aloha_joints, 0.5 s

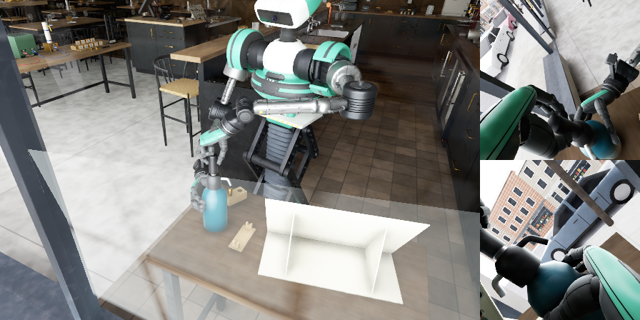R joints 20 11 -42 65 -21 22 131, 520 78 126, 10 99 0, 99 -10 0, 86, tips 15 -9 124, 21 92 125, 4 92 125, -13 92 122, -28 91 109. L joints 90 45 -92 92 103 -52 -24, 516 82 279, 0 0 -100, -40 92 0, 21, tips 16 -29 124, 23 -64 125, 5 -65 125, -10 -40 59, -21 -39 54. Torso joints 374. Base. Camera 1124 704 802, -66 -55 -52, -65 76 2
[1.566, 0.778, -1.607, 1.607, 1.799, -0.911, -0.424, 0.21, 0.016, -0.029, 0.124, 0.023, -0.064, 0.125, 0.005, -0.065, 0.125, -0.010, -0.040, 0.059, -0.021, -0.039, 0.054, 0.350, 0.199, -0.731, 1.137, -0.375, 0.384, 2.284, 0.89, 0.015, -0.009, 0.124, 0.021, 0.092, 0.125, 0.004, 0.092, 0.125, -0.013, 0.092, 0.122, -0.028, 0.091, 0.109, 0.374, 0.000, 0.000, 0.000]

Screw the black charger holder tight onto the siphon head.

[1.506, 0.371, -1.488, 0.924, 2.119, -1.632, -1.673, 0.06, 0.015, -0.046, 0.118, 0.022, -0.057, 0.123, 0.005, -0.057, 0.123, -0.010, -0.042, 0.057, -0.021, -0.040, 0.052, 0.350, 0.197, -0.731, 1.131, -0.374, 0.388, 2.284, 0.74, 0.016, 0.003, 0.127, 0.021, 0.082, 0.126, 0.004, 0.088, 0.125, -0.012, 0.088, 0.122, -0.028, 0.090, 0.109, 0.376, 0.000, 0.000, 0.000]
